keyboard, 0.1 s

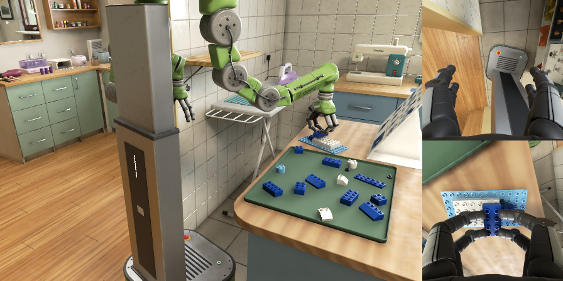R 473 494 1297, 0 100 0, -56 0 83, 19, tips 18 -18 130, 18 17 131, -18 16 131, -18 -17 131. L -163 471 1478, 0 100 0, 80 0 -59, 126, tips 18 74 147, 18 -74 147, -18 -74 147, -18 74 147. Base. Camera 549, 0 38 93, 100 1 0

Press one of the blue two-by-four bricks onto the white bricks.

R> x14
